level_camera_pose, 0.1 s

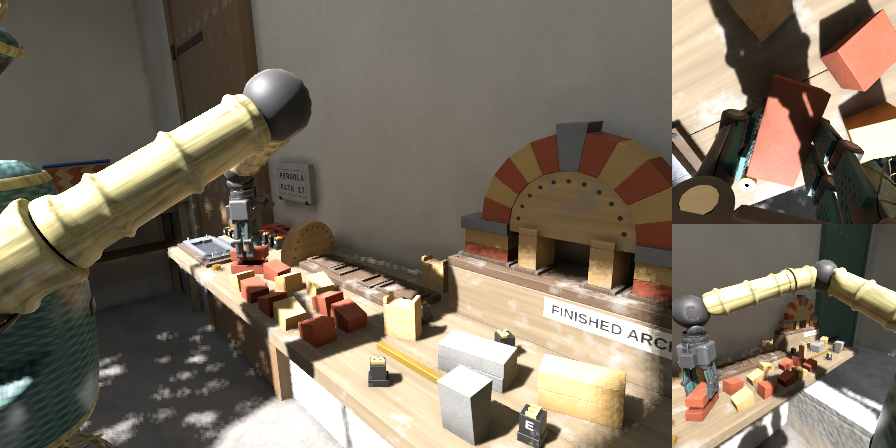R -273 327 1147, 0 100 0, -13 0 -99, 48. Camera 1246, -2 23 97, 100 7 0
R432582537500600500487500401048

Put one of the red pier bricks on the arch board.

R439575533500600500476500403036
